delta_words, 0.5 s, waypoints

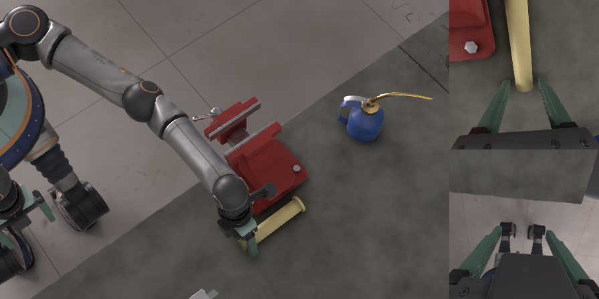R -417 1233 444, 0 100 0, -80 0 -60, 80. L 3 1409 474, 11 99 -10, 59 -15 -79, 50. Camera 2232, -3 90 45, 100 3 0

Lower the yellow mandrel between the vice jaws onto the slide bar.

L right 0 close 49
